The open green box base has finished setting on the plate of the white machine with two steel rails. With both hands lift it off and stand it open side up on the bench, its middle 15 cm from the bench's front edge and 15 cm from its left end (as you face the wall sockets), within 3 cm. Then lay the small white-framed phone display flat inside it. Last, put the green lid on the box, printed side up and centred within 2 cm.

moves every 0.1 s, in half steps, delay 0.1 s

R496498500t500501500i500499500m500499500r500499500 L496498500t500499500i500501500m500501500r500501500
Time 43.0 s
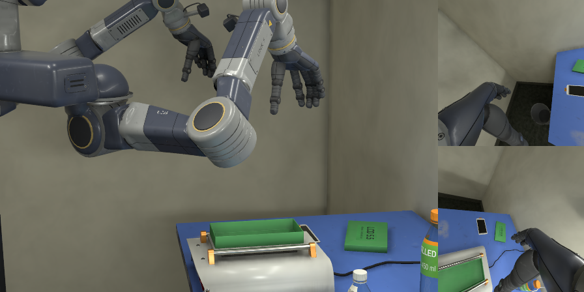C512 R535557622500600500561500579096t515488623i521606624m504606625r487607622l472604602e499556546 L486552725500600500439500421096t515512623i521394624m504394625r487393622l472396602e403541714

R496502498500498500500t500509501i500491501m500491500r500491500l500493504 L498502492500504500500t500491501i500509501m500509500r500509500l500507504
R494506496500496498500t500512501i500487501m500488500r500488500l500491505 L501508482502512498500t500488501i500513501m500512500r500512500l500509505
R494512494500494496500t500515501i500487501m500488500r500488500l501491504 L501516472504520498500t500485501i500513501m500512500r500512500l501509504
R494514494500494496500t500513500i500488500m500488500r500488500l501490504 L501520466504526500500t500487500i500512500m500512500r500512500l501510504
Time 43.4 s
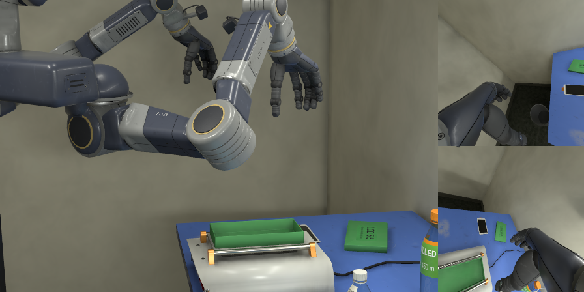C512 R535559621501600500558499581078t515501624i521592626m504594625r488595622l472595607e499558545 L487554722501600502433502426078t515499624i521408626m504406625r488405622l472405607e402543716

R492516492500492496500t500512500i500489500m500488500r500488500l500492502 L506522458504532500500t500488500i500511500m500512500r500512500l500508502
R492518492500490496500t500513500i500490500m500488500r500488500l500487501 L506524454504534498500t500487500i500510500m500512500r500512500l500513501
R492518490502490496500t500512500i500489500m500488500r500488500l500488500 L506526452504536498500t500488500i500511500m500512500r500512500l500512500
R492520490502490496500t500510500i500488500m500488500r500488500l500489500 L506526452504536498500t500490500i500512500m500512500r500512500l500511500
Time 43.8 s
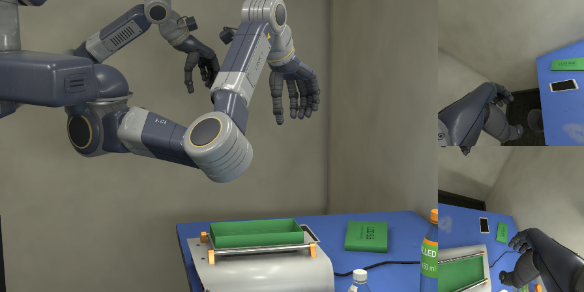C512 R534563619504600501553497585047t515517625i521578626m504579625r488579622l473580609e497564543 L489560712502600505416504446047t515483625i521422626m504421625r488421622l473420609e401549718

R492522490500488496500t500509500i500494500m500489500r500493500l500495500 L506526450504536498500t500491500i500506500m500511500r500510500l500505500e498524506
R492524488500488494500t500502500i500494500m500495500r500495500l500495500 L506528452504536498500t500498500i500506500m500505500r500505500l500505500e498524506
R490528488500488494500t500503500m500497500r500497500l500496500 L506528452504536498500t500497500m500503500r500503500l500504500e500526504
R490530488500486494500t500502499i500496499 L506526452504536498500t500498499
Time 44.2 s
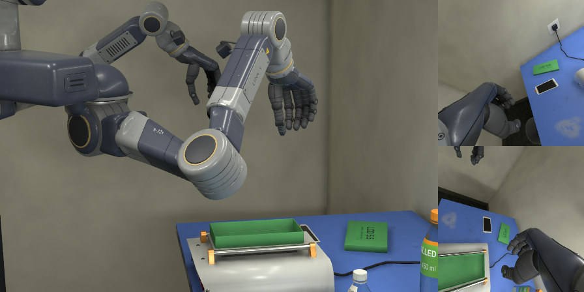C512 R533569617508600502545495589031t515523625i521569626m504569625r488570622l472573609e494571541 L491566702505600508404507471031t515477625i521431626m504431625r488430622l472427609e401555719

R491530486500486494500t501508498i500495499m500497499 L506528452504536498500t500492498i500505499m500503499
R493528486502486494500t500501500i500501500m500499500r500499500l500499500 L508526450504538498500t500499500i500500499m500501500l500501500
R490528488502486494500e482532493 L506526450504538498500i500499500
R490528488500486494500i500502500m500501500e480528491 L506526452504536498500m500499500
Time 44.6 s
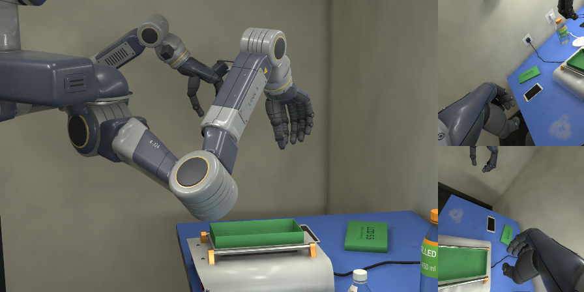C512 R532576614512599504534492594027t515526624i521568625m504568625r488569622l472571609e490579539 L493572691508599509400508500026t515474624i521433625m504432625r488431622l472429609e402561719

R491528486500486494500e486538501 L506528452504536498500
R491528486502486494500e490552512 L506528452504536498500
R493530486502486494500e487552514 L506526452504536498500
R493530486502486496500 L506526452502536496500
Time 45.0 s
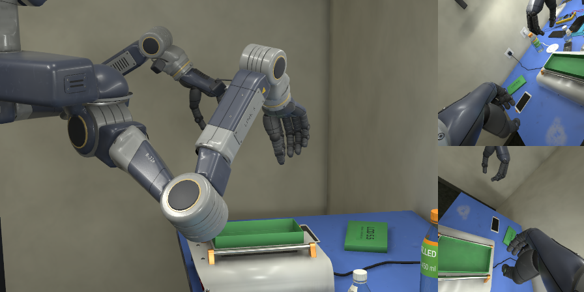C512 R531583611516598506523490597028t515526624i521568625m504568625r488569622l472571609e487589540 L495579680512599510404509528027t515474624i521432625m504432625r488431622l472429609e404566717

R491530486502486496500 L506528452500536494500
R489530486502486494500e480540507 L506528452500536494500
R491530486502486494500e483548519 L506526452500536494500
R493530486502486494500e483546521 L506526452500536494500
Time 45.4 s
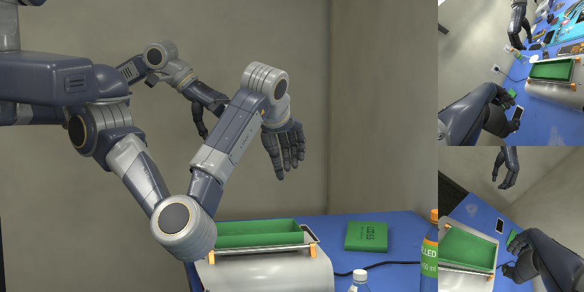C512 R529590608519598510512487598028t515526624i521568625m504568625r488569622l472571609e482599543 L497585669519598506416512553027t515474624i521432625m504432625r488431622l472429609e406573714

R492530488502486494500 L506528454500536496500
R491530486502486496500 L506528452500536496500
R491528486504486496500 L506526454500536494500
R491528486504486494500 L506526454500536494500
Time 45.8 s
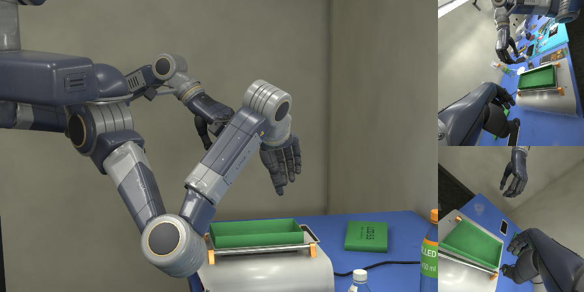C512 R528596606521597515501485599028t515526624i521568625m504568625r488569622l472571609e477606545 L499591659523597501435515575027t515474624i521432625m504432625r488431622l472429609e410578710

R492526490502488494500e487532520 L506528452500536494500
R494520494502488496500e495528524 L506528452500536494500e521510473
R494518498502488496500e495520518 L508528454500536494500
R494518498500492496500 L508528454500538494500
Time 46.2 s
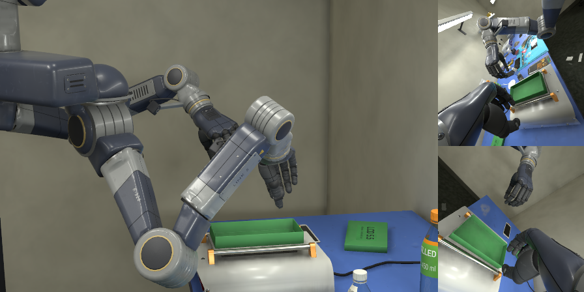C512 R527602604524595519491483598028t515526624i521568625m504568625r488569622l472571609e474613549 L501598648527596494459517590027t515474624i521432625m504432625r488431622l472429609e414581704

R492518502500494498500 L506524456500538494500
R492518510 L503520462500536494500
R493516516500500500500 L503522462500528496500
R493514518 L506524458500518498500
